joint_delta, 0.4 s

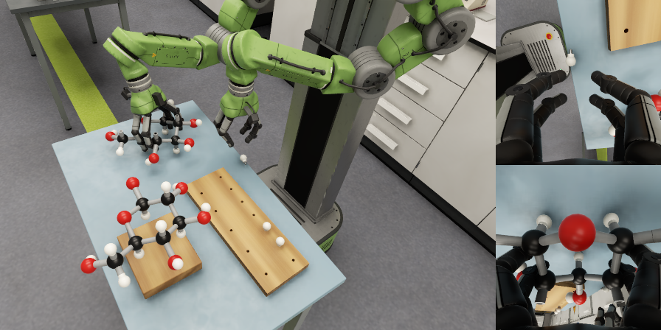R joints -2 18 -2 95 88 -157 -124, 478 -108 42, -12 31 -94, -93 -37 0, 92, tips 16 -58 146, 18 50 145, -18 51 145, -18 -51 145. L joints -32 -48 80 74 130 134 -32, 332 37 79, 0 0 -100, 97 -26 0, 31, tips 18 24 147, 18 -24 146, -18 -24 147, -18 24 146. Torso joints 732. Base. Camera 781 573 716, -47 -50 -73, -78 62 8

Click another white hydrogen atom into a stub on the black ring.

R500500499501497504496485t502536499i499452492m499451492r499548492 L495479452536539441497501t500500500i500500500m500500500r500499500 B500500500
